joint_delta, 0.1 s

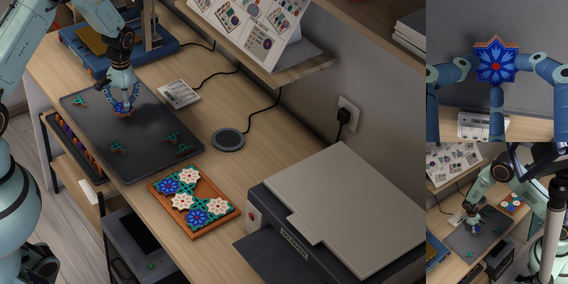R joints -19 38 105 -4 30 -49, 449 162 66, 0 0 -100, 31 95 0, 44, tips 0 -30 146, 27 15 146, -26 15 146. Torso joints 288. Base. Camera -239 -1265 1372, 43 59 -68, 82 -57 3

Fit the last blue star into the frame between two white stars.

R572485518515499496485t500505498i493496497m507496498 B500500500
